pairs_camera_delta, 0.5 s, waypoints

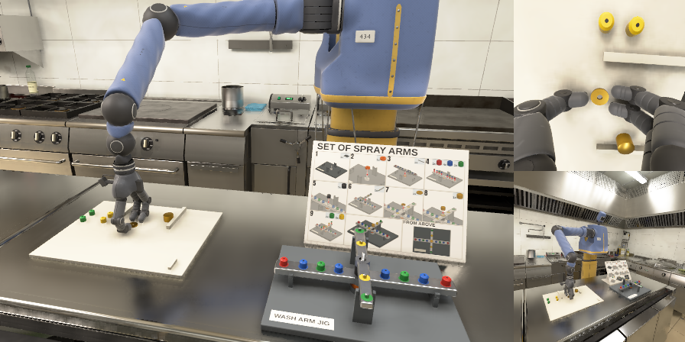R -382 167 1111, 0 93 36, 21 -35 91, 32, tips 0 -28 158, 15 27 160, -15 26 160. Base. Camera 565, 0 -93 -36

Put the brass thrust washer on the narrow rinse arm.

position x=+0 y=+0 z=+1 rotation rx=+0.1 ry=+0.0 rz=+0.0 grip=-11 thumb thumb_x=+0 thumb_y=+6 thumb_z=+0 index index_x=+0 index_y=-7 index_z=+0 middle middle_x=+0 middle_y=-7 middle_z=+0 | base forward=+0 left=+0 turn_left=+0.0
